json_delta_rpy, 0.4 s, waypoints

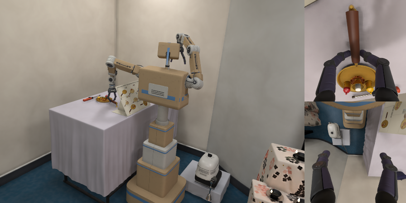R 282 34 1421, 0 0 -100, 0 100 0, 126, tips 0 -74 146, 0 74 147. L -2 624 954, 0 0 -100, -96 29 0, 18, tips 0 18 145, 0 -17 146. Base. Camera -1725 -909 1765, 81 49 -33, 53 -84 6

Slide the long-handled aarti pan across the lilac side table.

{"right": {"position": {"x": -0.2, "y": -0.2, "z": 0.0}}, "left": {"position": {"x": -101.6, "y": 15.2, "z": 0.7}, "rotation": {"roll": -0.3, "pitch": -0.2, "yaw": -28.0}, "grip": 0.03, "thumb": {"thumb_x": 0.0, "thumb_y": -14.3, "thumb_z": -6.1}, "index": {"index_x": 0.0, "index_y": 20.5, "index_z": -8.4}}, "base": {"forward": 0.2, "left": 0.1, "turn_left": 0.0}}
